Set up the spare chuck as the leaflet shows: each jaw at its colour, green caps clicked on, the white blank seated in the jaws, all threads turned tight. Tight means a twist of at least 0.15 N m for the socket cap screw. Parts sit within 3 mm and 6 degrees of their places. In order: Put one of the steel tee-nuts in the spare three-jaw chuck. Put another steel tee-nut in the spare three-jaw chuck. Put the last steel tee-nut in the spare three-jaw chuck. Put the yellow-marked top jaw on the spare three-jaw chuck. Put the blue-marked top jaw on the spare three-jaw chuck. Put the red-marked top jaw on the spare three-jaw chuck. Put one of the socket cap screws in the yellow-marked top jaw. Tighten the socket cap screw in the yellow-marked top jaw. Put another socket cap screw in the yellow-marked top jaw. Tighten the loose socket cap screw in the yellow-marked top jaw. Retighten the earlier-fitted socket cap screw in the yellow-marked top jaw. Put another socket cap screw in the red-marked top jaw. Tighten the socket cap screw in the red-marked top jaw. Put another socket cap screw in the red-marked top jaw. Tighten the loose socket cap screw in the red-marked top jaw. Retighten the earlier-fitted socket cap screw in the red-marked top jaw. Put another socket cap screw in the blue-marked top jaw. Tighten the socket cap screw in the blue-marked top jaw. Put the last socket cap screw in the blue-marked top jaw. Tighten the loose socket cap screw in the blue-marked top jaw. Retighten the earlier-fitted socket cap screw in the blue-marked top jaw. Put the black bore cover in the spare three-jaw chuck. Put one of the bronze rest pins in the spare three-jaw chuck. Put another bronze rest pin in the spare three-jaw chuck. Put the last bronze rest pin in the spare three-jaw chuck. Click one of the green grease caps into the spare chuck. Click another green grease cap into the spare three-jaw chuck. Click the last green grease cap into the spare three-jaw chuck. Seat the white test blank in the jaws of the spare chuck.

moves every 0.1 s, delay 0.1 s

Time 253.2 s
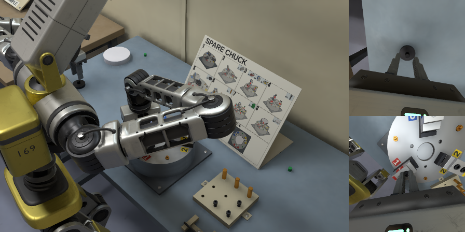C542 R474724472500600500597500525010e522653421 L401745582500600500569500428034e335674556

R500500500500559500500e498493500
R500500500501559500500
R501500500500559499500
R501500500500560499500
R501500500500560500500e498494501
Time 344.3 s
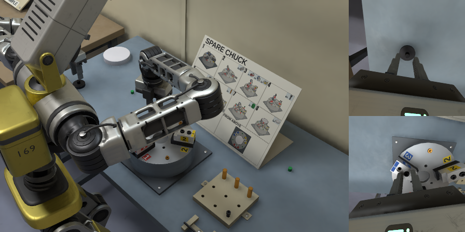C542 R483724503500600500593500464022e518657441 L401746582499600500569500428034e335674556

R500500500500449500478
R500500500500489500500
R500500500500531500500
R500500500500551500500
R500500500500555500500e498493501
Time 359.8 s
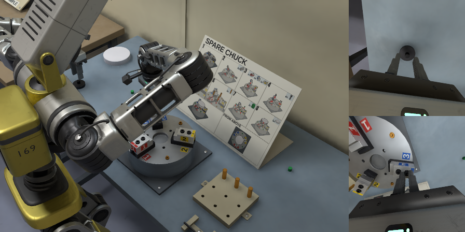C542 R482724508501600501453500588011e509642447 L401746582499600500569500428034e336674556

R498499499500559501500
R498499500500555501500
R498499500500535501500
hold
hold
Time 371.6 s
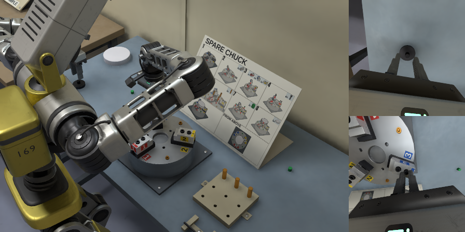C542 R483724509500600500429500570010e511646447 L400746582499600500569500428034e335675556

hold
R500500500500496500510
R499500501500476500509e500501501
R498500501500454500500
R497500501500443500500
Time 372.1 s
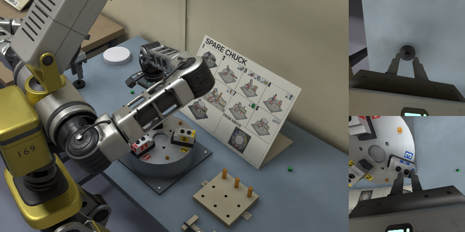C542 R483724509500600500420500560019e511646447 L401745582500600500569500428034e335675556

R497500501500442500500
R497500500500442500500
R497500499500442500500
R497500498500441500500
R498500498500441500500e502505499
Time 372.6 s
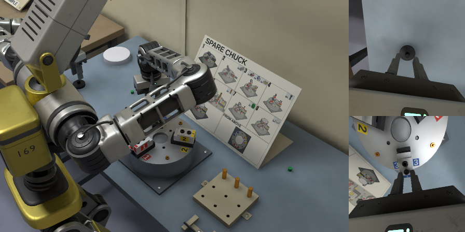C542 R481724509500600500409500458019e513652447 L400746582499600500569500428034e335674556

R498500498500442500500
R498500498500450500481
R500500499500490500500
R501500502500534500500
R502500503500555500500e497491501
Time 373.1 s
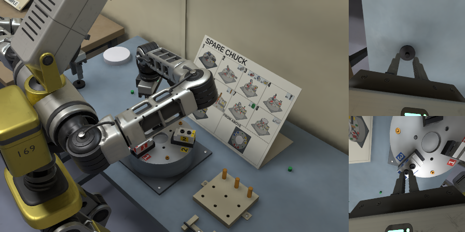C542 R480724509499600500467500406011e514654447 L401745582499600500569500428034e335674556

R503500502500559500500
R503500502500559500500
R503500501500558500500
R503500500500558500500
R503500500500558500500e496488500
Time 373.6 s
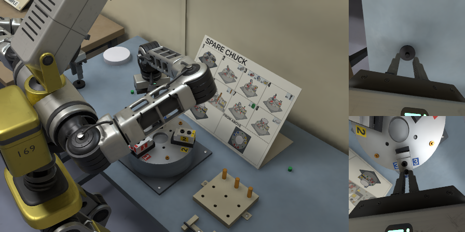C542 R481724510499600501401500483010e513650447 L401745582499600500569500428034e335675556

R503500499500558500500
R503500498500555500500
R502500499500534500500
R500500500500512500500
R500500500
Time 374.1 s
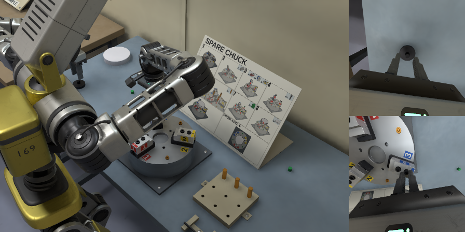C542 R483724509500600501429499570010e511645447 L400746582500600500569500428034e335674556

hold
R500500500500496500510
R499500501500475500509
R498500501500454500500
R497500501500444500500
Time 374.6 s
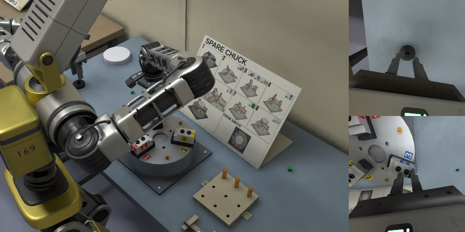C542 R483724509500600501420500560020e511646447 L400745582499600500569500428034e335674556

R497500501500442500500
R496500500500441500500e502506500
R497500499500441500500
R497500498500442499500
R498500498500442499500
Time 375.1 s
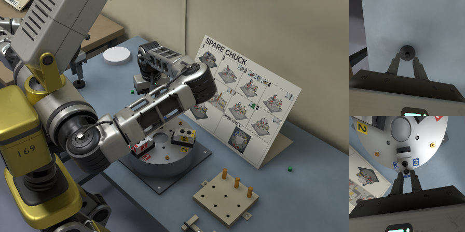C542 R481724509500600500410500457019e513651447 L400745582500600500569500428034e335674556

R498500498500442500500
R499501497500450500481
R500500500500490500500
R501500502500534500500e497493502
R502500503500555500500
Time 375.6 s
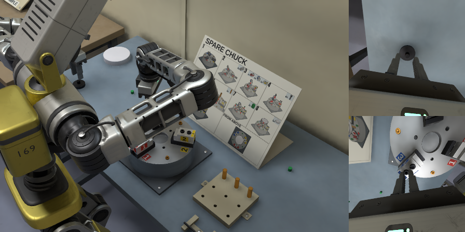C542 R480724509500600501467501406011e514655446 L401745582499600500569500428034e335674556

R502500503500558501500
R503500502500558501500
R503500501500559500500
R503500501500559500500e496489501
R503500500500558500500
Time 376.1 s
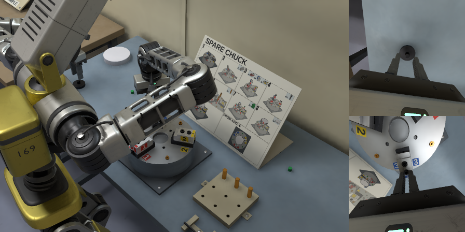C542 R481724510500600500401500484010e513651447 L400745582499600500569500428034e335675556

R503500499500558500500
R503500499500554500500
R502500499500534500500
R501499500500512500500
hold
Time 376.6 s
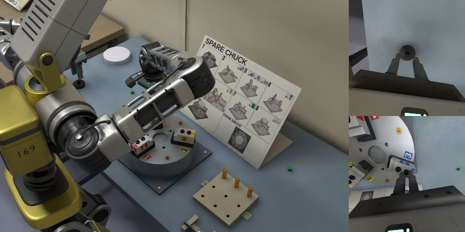C542 R483724509500600501429500570010e511646447 L400745582500600500569500428034e335674556

R500499500500500500500
hold
R500499500500496500510
R499499501500476500509
R498500501500454500500
R497501501500443500500e502508502
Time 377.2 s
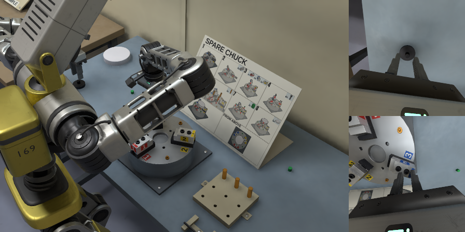C542 R482724509500600501420499560020e511647447 L400745582500600500569500428034e335674556

R497501501500441500500
R496500500500442499500
R497500499500442499500
R497500498500442500500
R498500498500442500500
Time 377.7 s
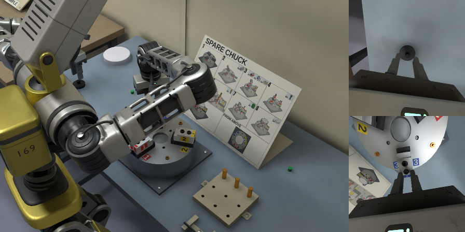C542 R481724509500600500409500458019e513651447 L401746582500600500569500428034e336674556

R498500497500441500500
R499500498500449500481e502504498
R500501500500491500500
R501500502500534500500
R502500503500554500500
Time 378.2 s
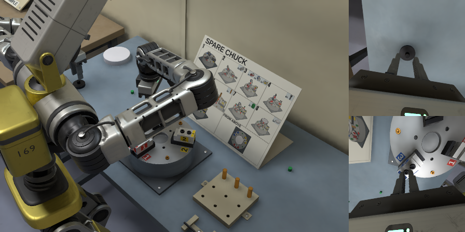C542 R480724509500600501467501406011e514654446 L400746582499600500569500428034e336674556

R502500503500559500500e496490502
R503500502500559500500
R503500501500558500500
R503500501500558500500
R503500500500558500500
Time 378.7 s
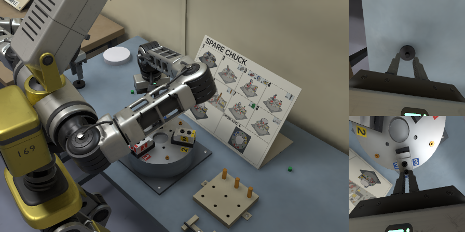C542 R481724510500600500401500483010e512650447 L400746582499600500569500428034e335675556

R503500499500558500500e496489500
R503500499500555500500
R502500499500534500500
R501500500500512500500
hold
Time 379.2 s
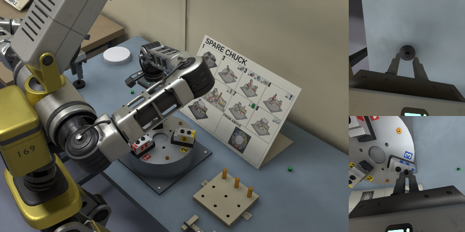C542 R483724509500600500429500570010e511646447 L400745582500600500569500428034e335675556

hold
R499500501501475500510
R498500502501451500509
R497500501500443500500
R497500501500442499500
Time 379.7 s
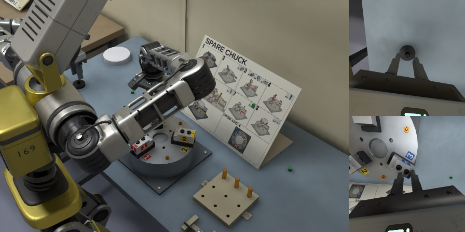C542 R482724509500600501409499542020e512648447 L401745582499600500569500428034e335675556

R497500500500441499500e502506500
R497500499500441500500
R497500498500442500500
R497500498500442500500
R498500497500442500500
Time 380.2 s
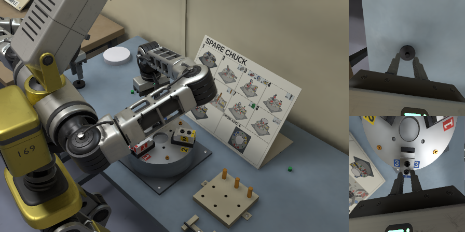C542 R481724509500600501421500439019e513652447 L400746582499600500569500428034e335675556

R499501498500450500481
R500501500500490500500e499498501
R501500502500534500500
R502500503500555500500
R502500503500558500500
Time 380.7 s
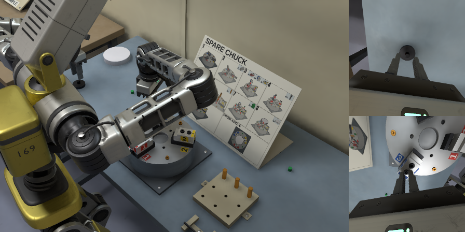C542 R480724509500600501450500413010e514653447 L400745582500600500569500428034e335674556

R503500502500558500500
R503500501500559500500
R503500501500559500500e497490500
R503500500500558501500
R503500499500558500500
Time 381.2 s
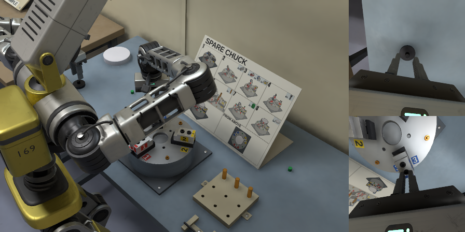C542 R482724510500600500400500506010e512650447 L401745582499600500569500428034e335674556

R503500499500554500500
R502500499500534500500e497492500
R501500500500512500500
R500500500500502500500
hold
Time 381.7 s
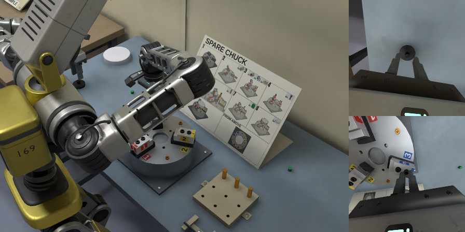C542 R483724509500600500430500571010e511646447 L400745582500600500569500428034e335674556

hold
R499500501500475500510
R498500502500451500509
R497500501500443500500
R497500501500442500500
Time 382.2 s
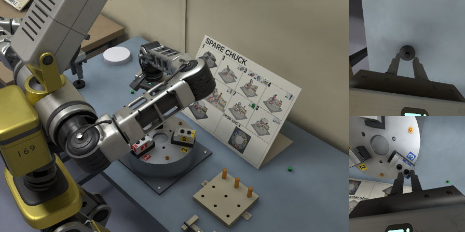C542 R482724510500600500406500533019e512648447 L401745582499600500569500428034e335674556

R497500500500441500500
R497500499501441500500e502505499
R497500498501442500500
R498500498500442499500
R498500498500442499500
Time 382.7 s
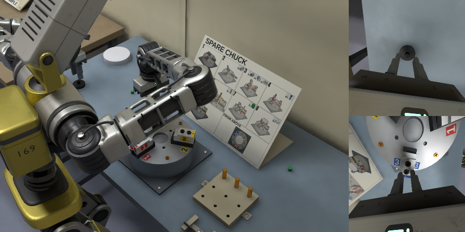C542 R480724509500600501428500431019e513652447 L400746582499600500569500428034e335674556

R498500498500449500481
R500500499500488500500
R501501502500531500500
R502501502500551500500e497492502
R502501502500554501500
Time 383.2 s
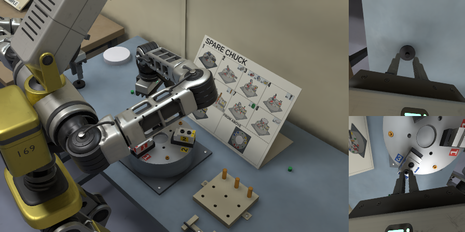C542 R480724509500600501444501417010e514654447 L400745582500600500569500428034e335674556

R503501502500553501500
R503500501500553500500
R503500500500554500500
R503500500500554500500e496490501
R503500499499554500500
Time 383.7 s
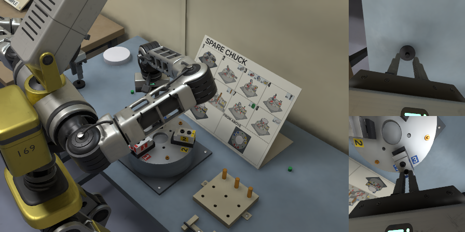C542 R482724510500600501400500504010e513651447 L400746582499600500569500428034e336674556

R503500499499550501500
R502500499500531500500
R500500500500511500500
R500500500
hold
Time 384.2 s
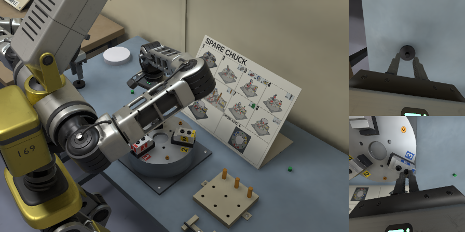C542 R482724509500600500419500559010e512647447 L400745582499600500569500428034e335674556

R500500500500496500510
R499500500500480500509
R498500501500463500500
R497500501500456500500
R497500500500454500500e501504501
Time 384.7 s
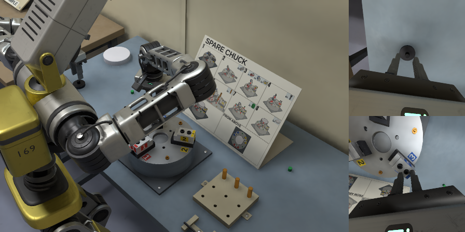C542 R482724510500600500403500525019e512649447 L401745582499600500569500428034e335674556

R498500500500454500500
R498500500500457500481
R499501500500473500500
hold
R500500500
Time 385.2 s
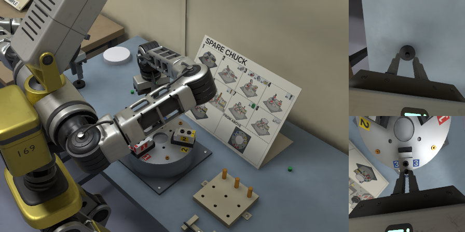C542 R481724510500600500409500459010e513652447 L400745582500600500569500428034e336674556

hold
hold
R502500500500524500500
R503500500500544500500
R502500500500533500500
R501500500500512500500
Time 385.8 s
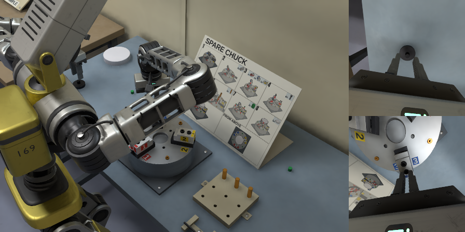C542 R481724510500600500400500491010e513651447 L400746582499600500569500428034e336674556

hold
hold
R501500499500524500500
R502500499500544500500e497491499
R502500499500533500500
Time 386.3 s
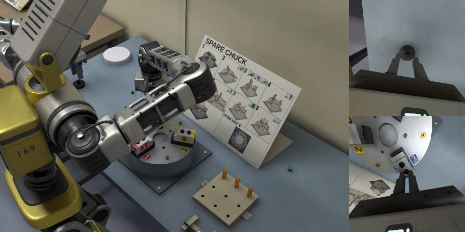C542 R482724510500600500401500516010e512650447 L401746582499600500569500428034e336674556

hold
hold
hold
R501500499500521500500
R502500499500539500500
